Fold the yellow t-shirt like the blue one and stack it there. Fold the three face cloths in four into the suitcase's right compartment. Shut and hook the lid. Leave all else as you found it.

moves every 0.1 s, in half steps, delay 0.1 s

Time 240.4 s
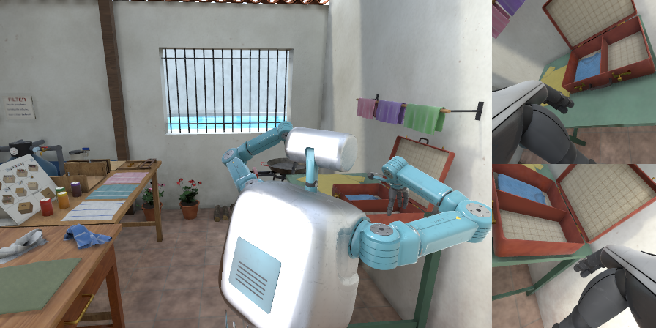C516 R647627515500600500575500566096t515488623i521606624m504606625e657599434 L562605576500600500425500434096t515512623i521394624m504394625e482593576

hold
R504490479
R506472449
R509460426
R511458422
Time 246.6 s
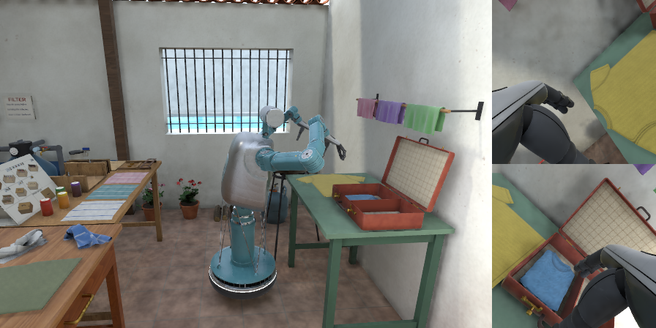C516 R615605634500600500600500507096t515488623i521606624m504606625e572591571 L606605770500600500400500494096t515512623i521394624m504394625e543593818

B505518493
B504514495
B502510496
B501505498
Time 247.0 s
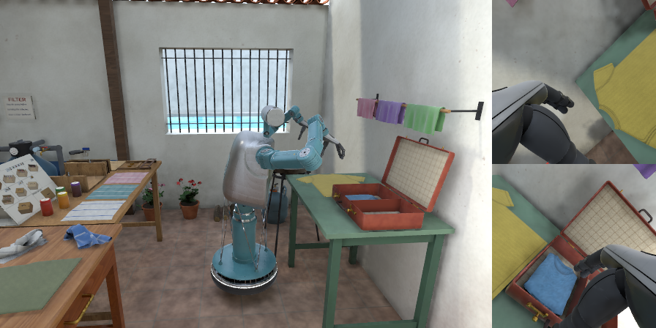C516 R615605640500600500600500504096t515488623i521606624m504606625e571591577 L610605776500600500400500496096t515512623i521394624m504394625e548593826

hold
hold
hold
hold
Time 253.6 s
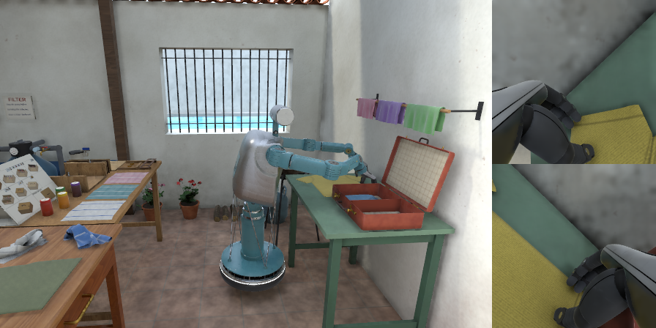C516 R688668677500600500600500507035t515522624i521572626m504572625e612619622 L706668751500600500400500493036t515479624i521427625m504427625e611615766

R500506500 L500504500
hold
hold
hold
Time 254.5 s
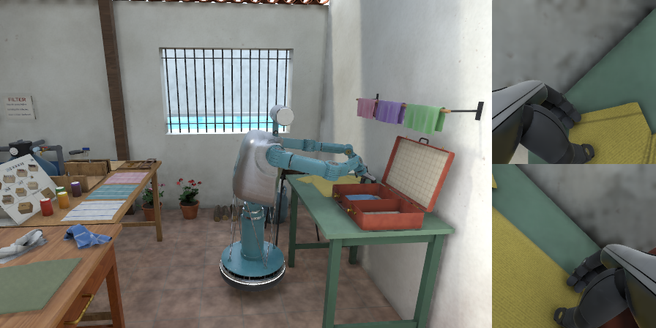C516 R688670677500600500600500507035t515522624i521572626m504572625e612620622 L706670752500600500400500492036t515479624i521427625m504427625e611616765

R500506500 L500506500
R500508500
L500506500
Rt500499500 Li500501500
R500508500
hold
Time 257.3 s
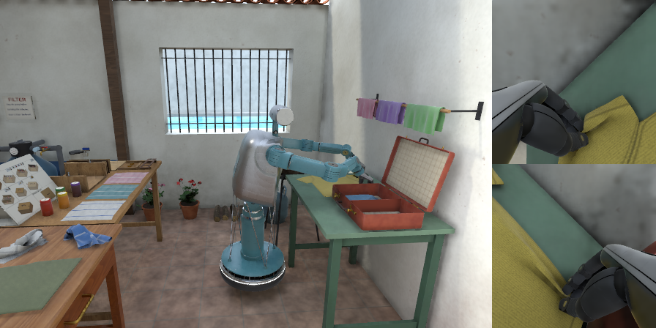C516 R685671676501600500600499507004t515536624i521555626m504555626e611621619 L702670751501600500400501493000t515462625i521446626m504448626e610618776

Rt500505500i500493498m500495500 Lt500493500i500506499m500501499
Rt500502499i500495498 Lt501492498m500503498
R500508498t501513496i499490497m500495498 Lt502481493i499512495m500508496
Rt502524491i498484494m500493496 Lt503472488i498519492m501512495
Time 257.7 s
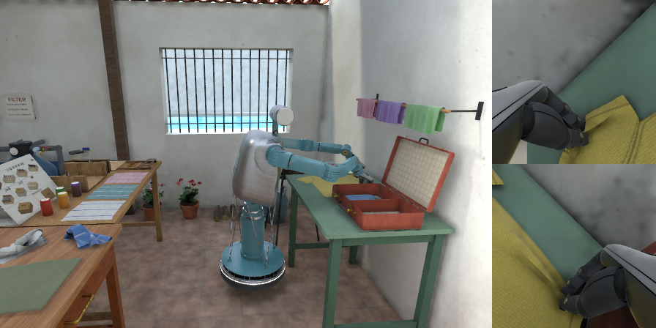C516 R684670676501600500600499507000t515537625i522551626m504550626e611621619 L702670751501600500400501493000t515461626i521448626m504449626e610618776

Rt503531486i497479490m501491494 L500508502t503469485i498520490m501512494
R500508500
hold
L500508500t502469486
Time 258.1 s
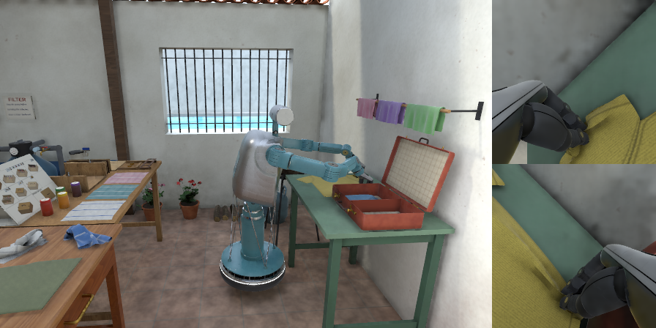C516 R684671676500600500600500507000t515539625i521551626m505549625e611621619 L702670751500600500400500493000t516461625i521449626m508451626e610618776

Li498519491
hold
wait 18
R498502498 L486486498
R496496499 L469466498
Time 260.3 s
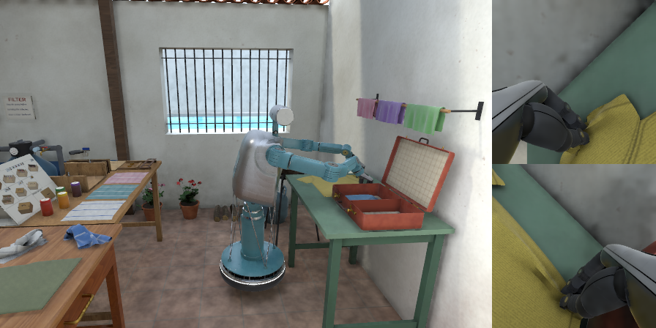C516 R684671676500600500600500507000t515539625i521551626m505549625e611621619 L702670751500600500400500493000t517461625i522450625m508452626e610618776

R494492499 L462452499
R492488499 L459450497
R492488499 L461452497
R494490499 L463456496
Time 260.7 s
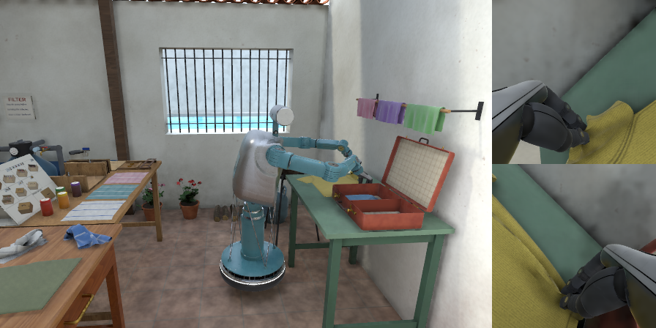C516 R683669676500600500600500507000t515539625i521551626m505549625e611620618 L694661750501600500400501493000t517461625i522450626m508452626e608615787

R494490499 L463462496
R494492499 L463464496
R494492499 L461468497
R494494499 L461472497e489482526
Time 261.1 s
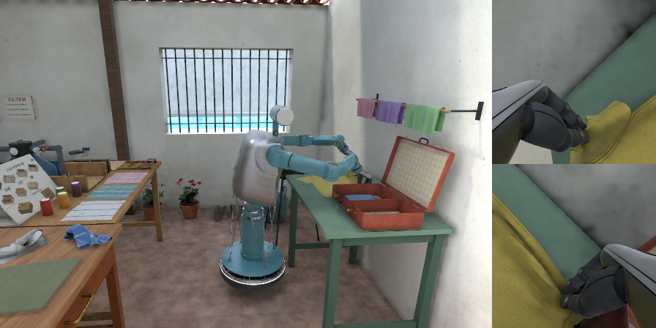C516 R681667676500600500600500507000t515539625i521551626m505549625e611619617 L686652750501600500400501492000t517461625i522450626m508452626e605612794

R494494501 L463478496
R494496501 L463482496
R494498499 L463488494
R494498499 L465492496
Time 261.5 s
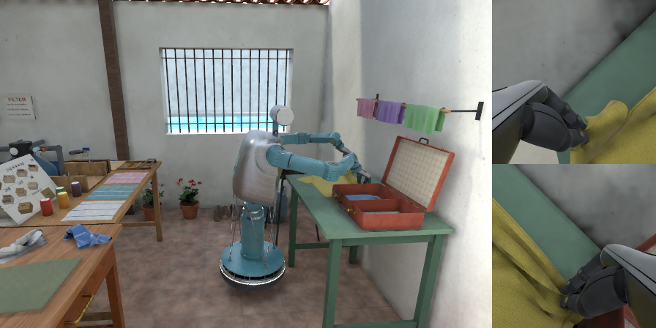C516 R680665676500600500600500507000t515539625i521551626m505549625e610619616 L678648749500600500400500492000t517461625i522450626m508452626e603610799

L478496499
R498500500
hold
hold
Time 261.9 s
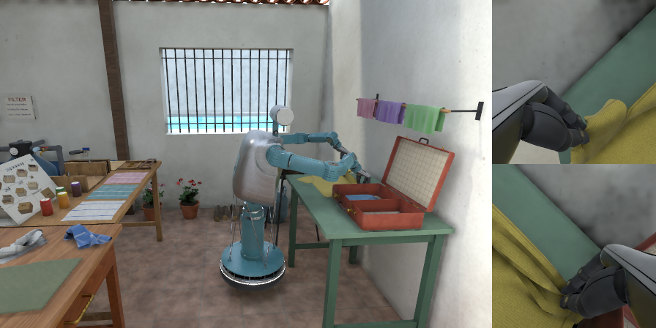C516 R679665676500600500600500507000t515539625i521551626m505549625e610619615 L674647749500600500400500492000t517461625i522450626m508452625e601610802

hold
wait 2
R498496498 L483498496
R494494499 L467498494
R492496499 L461504495
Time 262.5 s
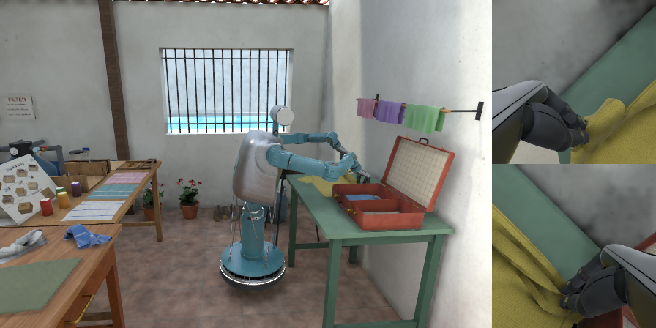C516 R679665676500600500600500507000t515539625i521551626m505549625e610619615 L672647748500600500400500493000t517461625i522450626m508452625e601610802

R494500501 L461512497498500502500
R494504501500498502500 L463518496
R494504499 L463522496
R494506499 L461528497e488508518
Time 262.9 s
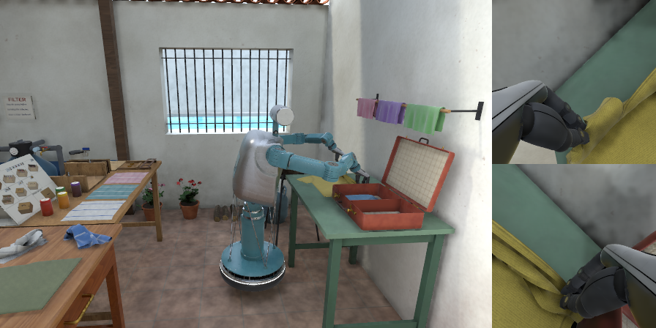C516 R678665676499600500600501508000t515539625i521551626m505549625e610619614 L664649748500600499400499493000t517461625i522450626m508452625e599611806

R494508499 L461532497e488508516
R492508499 L463534494
R492506499 L461538495
R494508499 L461544495
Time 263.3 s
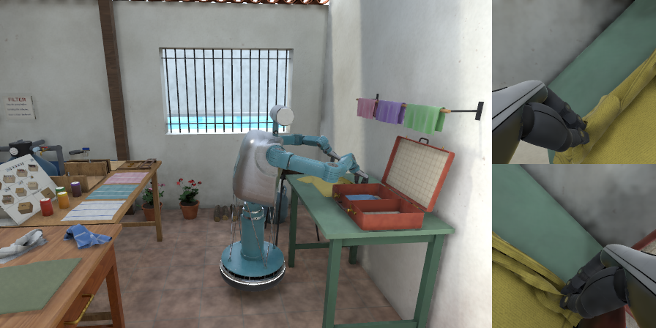C516 R676666675499600500600501508000t515539625i521551626m505549625e609619613 L656656747500600499400499493000t517461625i522450626m508452625e596614810

R496510500 L463544496
R494510501 L463546496
R492510499 L463544496
L478528499
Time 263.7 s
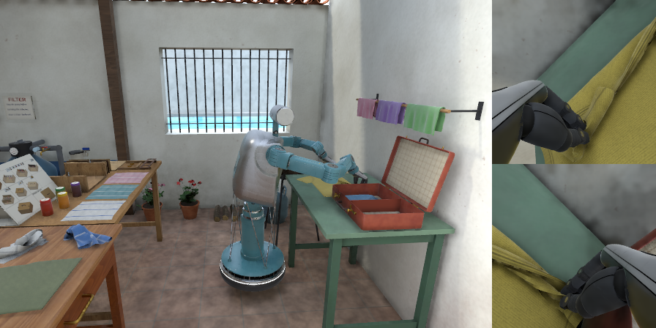C516 R675668675499600500600501508000t515539625i521551626m505549625e609621613 L647666746499600499400499493000t517461625i522450626m508452625e593619812

Rt503529487 L492510499
hold
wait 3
R498502500500502498500 L498502500502500498500
R494502501t502523490i498485493m499495497 L494502501t501476489i498514494m497507496
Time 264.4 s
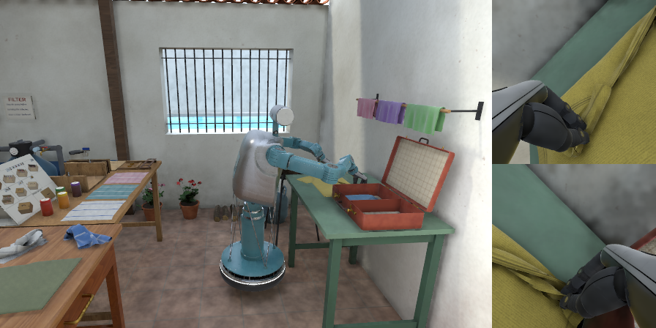C516 R674668675499600500600501508000t515539625i521551626m505549625e608621612 L645668746499600499400499493000t517461625i522450626m508452625e592621813

R492504499t501506496i499501499m499507499 L492502499t499493496i499499499m497494499
R494504499t500489500i500515500m499513500 L492502499t498511499i499485500m498482500
R494504499t500485500i500516500m500518501 L492504499t498516500i498482500
R494502499t500483501i500517499m500514501 L492504501t498518500i498483499m499486500
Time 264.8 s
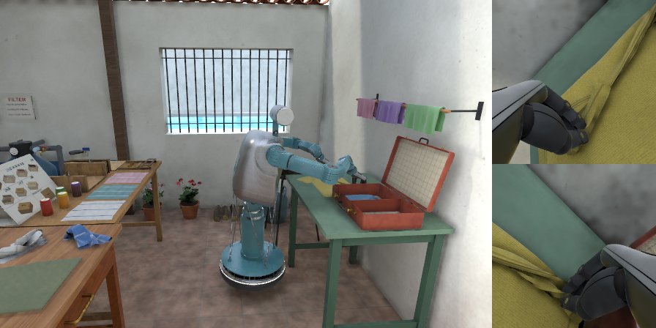C516 R673669675500600500600500507002t515539623i521555626m504556624e608621612 L644668746500600500400500493001t516461624i522445626m505445625e592621813

R494500499t500492500i500508499 L492502499t499508500i499492500m499492500
R494502499i500502500 L494502499t500502500i500498500
R492502501 L494502499
R492502499 L492504501
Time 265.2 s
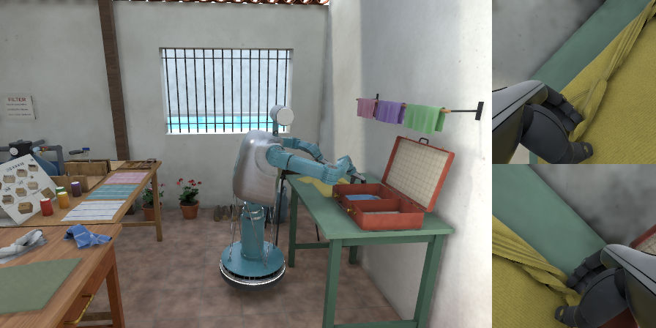C516 R672669675500600500600500507031t515524624i521570625m504570625e608622611 L642669746500600500400500493031t515476624i521430625m504431625e592621813

R486502498t500501500 L486502500e498494502
R480502498 L480502498
R476500499 L475502497i500501500m501500501
R476500499 L473502497m501501501
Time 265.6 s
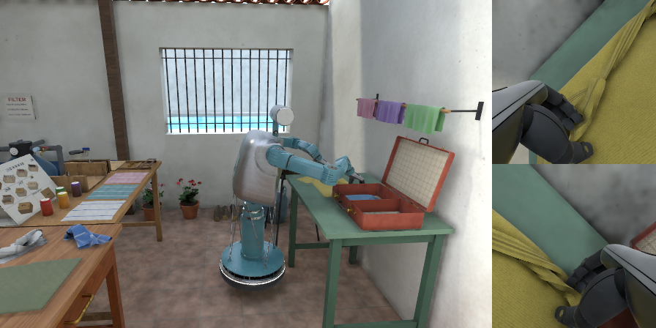C516 R669670675500600500600500507030t515524624i521569625m504570625e607622609 L640669746500600500400500493031t515476624i521430625m504430625e591621814

R475502497e494496487 L475502497
R475502497 L475502497m500501500
R475500497 L475502497
R475500497 L475502497
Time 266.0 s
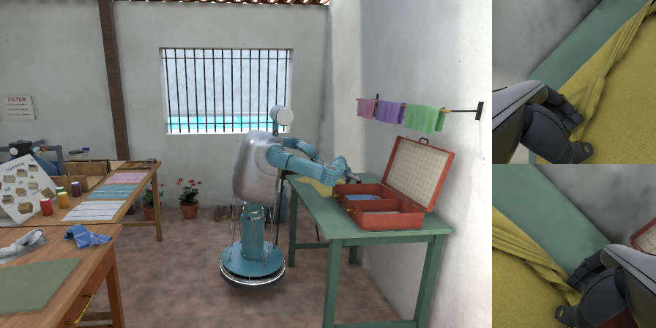C516 R664670675501600500600499507030t515525624i521569625m504570625e605622607 L634669745500600500400500492030t515476624i521431625m505430626e590622815

R477500497m500499500 L475502497m500501499
R478502499 L475502497
R476502499 L476502499
R475498497 L478500499
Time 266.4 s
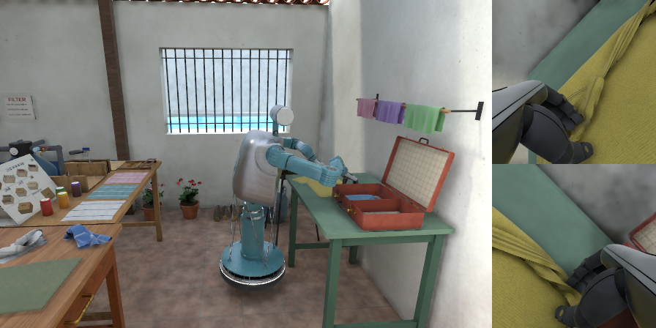C516 R659670674500600500600500507030t515525624i521569625m504569625e604622605 L629670745500600500400500493030t515476624i521431625m504431625e590622815

R480486498 L480488498m499500500
R484474500 L484474498
R486466502 L488468497m500499500e508478497
R486464502 L488466497
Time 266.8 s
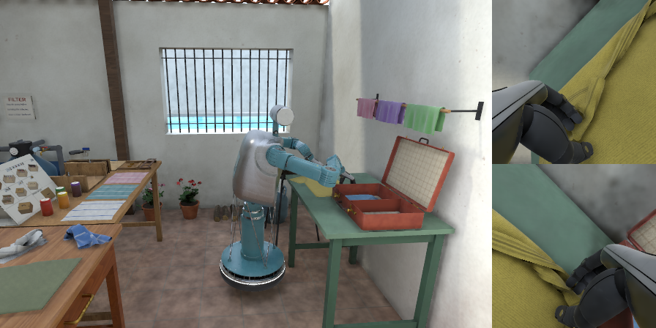C516 R654667674500600500600500507029t515525624i521569625m504569625e603622603 L625667744500600500400500493030t515476624i521431625m504431625e589622816

R490456501e504474498 L490456497
R492446503e504470498 L492446499
R492442503e506468501 L494440499
R490442503 L494440499
